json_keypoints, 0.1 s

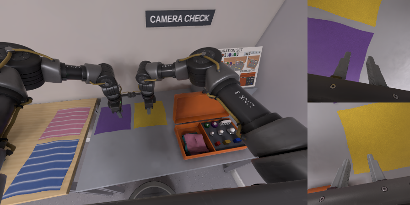R 568 -12 136, 0 0 -100, 100 7 0, 36. L 556 169 136, 0 0 -100, -100 -7 0, 35. Base. Head -5 46. Camera 134 -9 660, 69 -6 -72, -9 -100 0
{"right": {"points": [568.4, -11.9, 256.3, 540.0, -13.5, 136.3, 596.3, -9.5, 136.2]}, "left": {"points": [555.8, 169.0, 255.9, 528.3, 166.7, 136.0, 583.1, 170.3, 135.9]}, "base": [0.0, 0.0, 0.000], "head": [-0.087, 0.804]}

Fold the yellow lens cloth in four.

{"right": {"points": [567.1, -10.2, 256.9, 539.0, -12.1, 136.9, 595.3, -8.0, 136.9]}, "left": {"points": [554.5, 170.3, 256.5, 527.4, 167.8, 136.4, 582.2, 171.5, 136.5]}, "base": [22.2, -0.2, -0.024]}
